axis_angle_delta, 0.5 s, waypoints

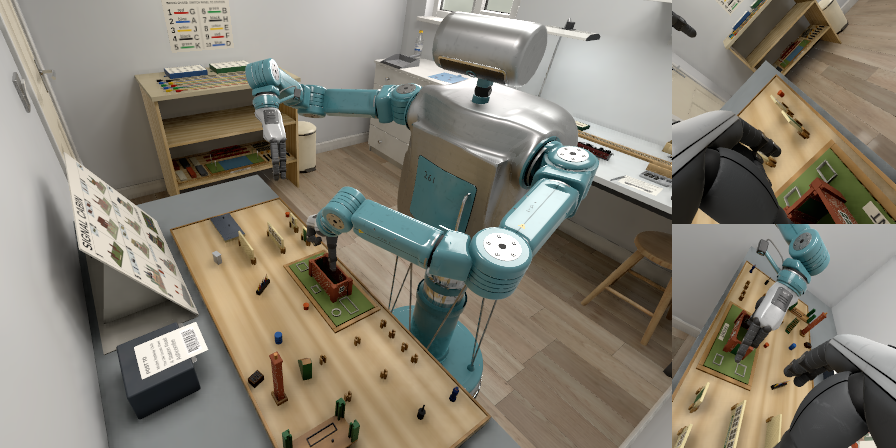R 484 -255 233, 0 0 -100, 34 94 0, 96, tips 15 -12 123, 21 106 124, 4 106 125. L 480 -47 90, 2 -3 -100, 2 100 -3, 71, tips 15 12 123, 16 -104 124, 6 -43 75. Base. Camera 844 542 680, -46 -66 -59, -84 54 4

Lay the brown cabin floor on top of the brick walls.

right position: 0.0 0.0 0.0
left position: 1.5 3.7 1.5; rotation: 0.00 0.00 1.00 9.0; gripper: 4.8; thumb: 0.0 -1.5 0.1; index: 0.0 1.3 0.1; middle: 0.0 0.0 0.0
base: 0.0 0.0 0.0
